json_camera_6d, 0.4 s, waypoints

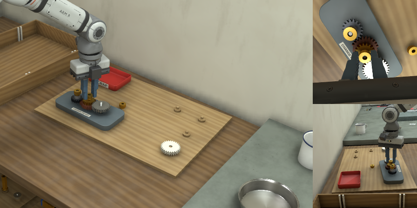R -208 -31 1612, -9 83 54, 83 -23 50, 21. Base. Camera 948, 9 -84 -54
{"arm": {"position": [-0.208, -0.031, 1.612], "rotation": [-0.544, -0.500, 0.674, 0.834, -0.234, 0.500], "gripper": 0.021}, "base": [0.000, 0.000, 0.000]}

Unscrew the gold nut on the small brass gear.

{"arm": {"position": [-0.207, -0.031, 1.613], "rotation": [-0.992, -0.124, 0.028, 0.092, -0.539, 0.837], "gripper": 0.010}, "base": [0.000, 0.000, 0.000]}
